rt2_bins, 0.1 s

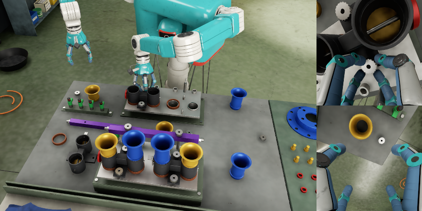R 463 -239 211, 1 0 -100, 13 -99 0, 97, tips 0 -56 123, 54 0 123, 0 54 123, -54 0 123. L 350 43 87, 24 26 -93, 72 -70 -1, 26, tips 0 21 123, 17 0 121, 0 -19 122, -19 0 122. Base. Camera 1107 670 916, -58 -43 -69, -59 80 0

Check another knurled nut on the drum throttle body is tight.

0 132 131 125 128 128 137 90 128 130 128 125 128 128 128 125 128 131 128 128 128 128 128 128 128 129 185 128 128 128 130 128 128 128 128 128 128 128 128 128 128 128
